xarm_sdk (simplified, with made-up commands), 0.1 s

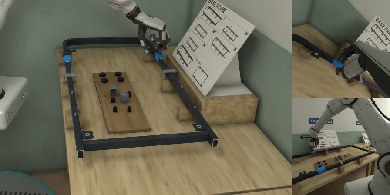R 684 414 125, 13 3 -99, 95 27 13, 31, tips 21 41 177, 34 92 178, 9 93 178, -14 57 94, -30 55 84. Base. Camera 671 -1317 764, 0 89 -45, 100 3 6
arm.set_servo_cartesian([683.6, 414.0, 124.6, 172.3, 0.6, 105.9])
arm.set_gripper_position(191)
arm.move_thumb(20.9, 40.7, 176.8)
arm.move_index(34.2, 92.3, 178.3)
arm.move_middle(9.0, 92.8, 177.8)
arm.move_ring(-14.0, 56.8, 93.8)
arm.move_little(-30.3, 55.4, 84.4)
base.move(0.0, 0.0, 0.0)

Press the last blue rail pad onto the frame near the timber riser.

arm.set_servo_cartesian([684.4, 413.8, 119.3, 172.3, 0.6, 105.9])
arm.set_gripper_position(195)
arm.move_thumb(21.1, 40.7, 176.8)
arm.move_index(34.2, 92.2, 178.3)
arm.move_middle(9.0, 93.1, 177.7)
arm.move_ring(-14.0, 56.9, 93.7)
arm.move_little(-30.0, 55.5, 84.5)
base.move(-0.1, 0.0, 0.0)
